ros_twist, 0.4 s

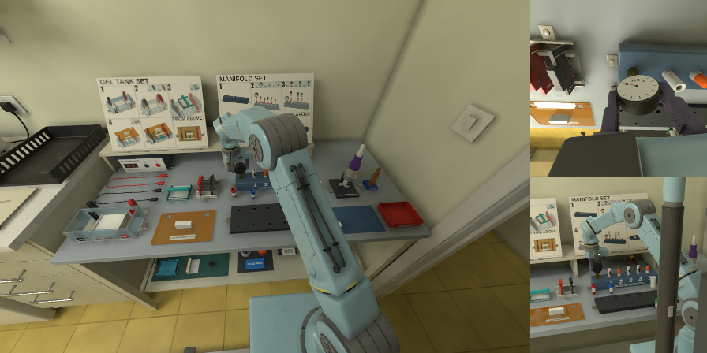R 616 263 109, 0 0 -100, 26 -97 0, 49. Base. Head -4 44. Camera 21 179 636, 72 -5 -70, -7 -100 0

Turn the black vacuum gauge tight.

twist: {linear: {x: 0.043, y: -0.006, z: 0.000}, angular: {x: 0.03, y: 0.01, z: -1.92}}
gripper: {position: 0.039}
cmd_vel: {linear: {x: 0.000, y: 0.000}, angular: {z: 0.000}}
head: {pan: 0.00, tilt: 0.00}
